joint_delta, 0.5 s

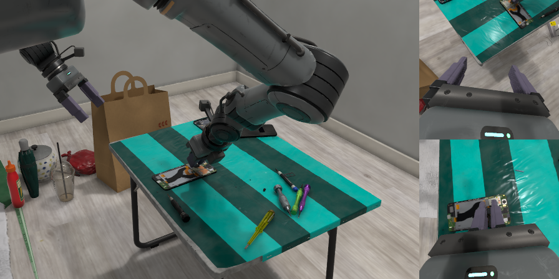R joints 42 38 -87 87 -25 -8 -136, 437 -50 33, 20 61 -77, 95 -31 0, 13. L joints 38 76 -84 112 -20 2 -136, 365 260 117, 27 -58 -76, -90 -43 0, 94. Torso joints 159. Base. Camera -360 -697 637, 70 53 -47, 60 -80 0

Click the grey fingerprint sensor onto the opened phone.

R496494498488505504495497
